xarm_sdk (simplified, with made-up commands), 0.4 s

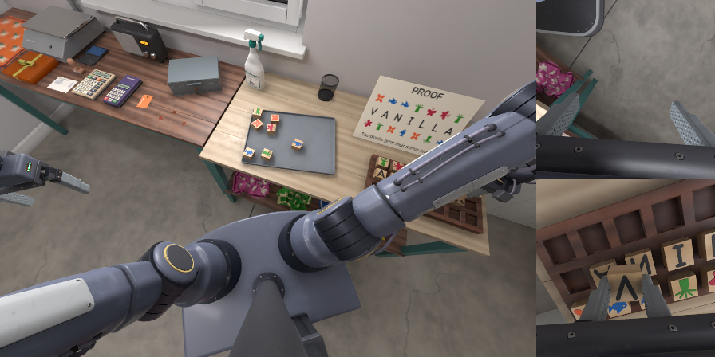R 90 -708 85, 0 1 -100, 74 67 1, 36. L 289 411 295, 0 0 -100, 0 100 0, 110. Base. Head -14 66. Camera 29 -16 709, 40 -10 -91, -25 -97 0
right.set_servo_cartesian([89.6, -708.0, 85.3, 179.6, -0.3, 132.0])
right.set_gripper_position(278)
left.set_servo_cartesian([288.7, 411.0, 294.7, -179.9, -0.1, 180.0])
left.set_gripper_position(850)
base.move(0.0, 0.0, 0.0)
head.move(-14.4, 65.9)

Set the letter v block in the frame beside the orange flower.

right.set_servo_cartesian([42.4, -772.5, 76.5, 179.9, -0.2, 143.2])
right.set_gripper_position(225)
left.set_servo_cartesian([288.4, 410.7, 295.0, -179.9, 0.0, 180.0])
